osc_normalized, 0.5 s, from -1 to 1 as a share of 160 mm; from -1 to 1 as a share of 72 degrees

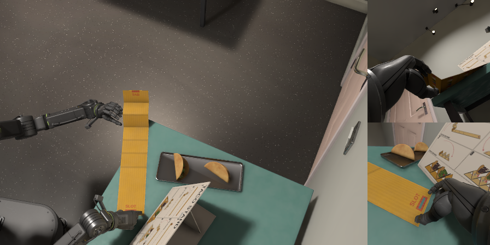R 651 64 12, -7 41 -91, 98 17 0, 43, tips 15 1 105, 14 76 106, 5 37 61, -8 34 54, -18 33 49. L 514 441 0, 90 -43 0, 1 1 -100, 40, tips 13 -13 104, 18 -66 105, 3 -66 105, -10 -66 102, -23 -68 92. Base. Camera 931 -433 1592, -8 49 -87, 99 17 0

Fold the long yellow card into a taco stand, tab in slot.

[0.000, 0.000, 0.000, 0.000, 0.000, 0.000, 0.03, 0.000, 0.000, 0.000, 0.000, 0.000, 0.000, 0.000, 0.000, 0.000, 0.000, 0.000, 0.000, 0.000, 0.000, 0.000, 0.079, 0.032, -0.008, 0.000, 0.008, -0.002, 0.00, 0.000, 0.000, 0.000, 0.000, 0.000, 0.000, 0.000, 0.000, 0.000, 0.000, 0.000, 0.000, 0.000, 0.000, 0.000, 0.000, 0.000, 0.000]
